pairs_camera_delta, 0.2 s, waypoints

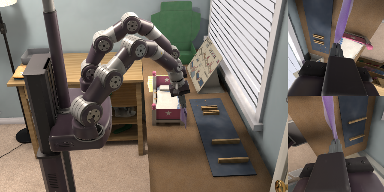R 200 45 1629, 27 83 49, 96 -24 -13, 2. L 206 -42 1780, 26 81 52, -96 22 14, 2. Base. Camera 1876, -2 -86 -50

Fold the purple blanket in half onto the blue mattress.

R: position x=+0 y=+1 z=-3 rotation rx=+0.2 ry=+0.0 rz=+0.0 grip=-1 | L: position x=+0 y=+1 z=-3 rotation rx=+0.2 ry=+0.0 rz=+0.0 grip=-1 | base forward=+0 left=+10 turn_left=+0.0
